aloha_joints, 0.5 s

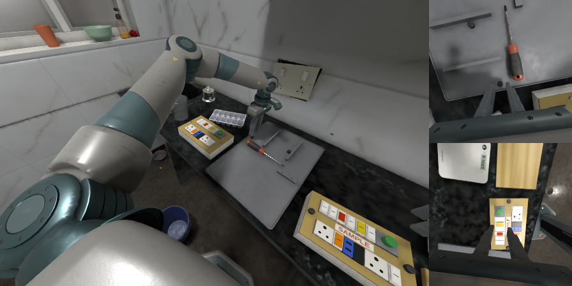R joints 133 57 -124 127 -69 77 -16, 466 -291 1034, 1 7 -100, -97 23 0, 37. L joints 105 24 -122 75 -69 69 118, 720 187 891, 0 0 -100, -96 27 0, 30. Torso joints 660. Base. Camera 125 44 1388, 59 39 -71, 55 -84 0
[1.828, 0.413, -2.131, 1.315, -1.212, 1.209, 2.062, 0.24, 2.329, 0.997, -2.160, 2.211, -1.196, 1.344, -0.280, 0.29, 0.660, 0.000, 0.000, 0.000]

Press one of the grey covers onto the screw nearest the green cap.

[1.825, 0.414, -2.131, 1.313, -1.214, 1.206, 2.060, 0.24, 2.329, 0.994, -2.159, 2.209, -1.194, 1.344, -0.280, 0.29, 0.660, 0.000, 0.000, 0.000]
